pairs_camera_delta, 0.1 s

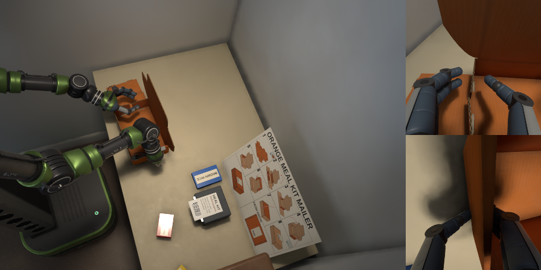R -201 86 1371, -12 17 98, -38 -92 11, 3, tips 0 -10 143, 12 10 146, -12 10 145. L -291 -144 1395, 75 -7 66, 38 86 -33, 39, tips 0 29 145, 12 -28 146, -12 -28 147. Base. Camera 2106, 10 -39 -91

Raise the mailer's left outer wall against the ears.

R: position x=-1 y=+1 z=+1 rotation rx=+0.0 ry=-0.1 rz=+0.1 grip=-3 thumb thumb_x=+0 thumb_y=+27 thumb_z=-16 index index_x=+0 index_y=-24 index_z=-12 middle middle_x=+0 middle_y=-22 middle_z=-11 | L: position x=-29 y=+0 z=-13 rotation rx=-4.5 ry=-9.9 rz=+3.2 grip=+1 thumb thumb_x=+0 thumb_y=-1 thumb_z=+0 index index_x=+0 index_y=+0 index_z=+0 middle middle_x=+0 middle_y=+0 middle_z=+0 | base forward=+0 left=+0 turn_left=+0.0
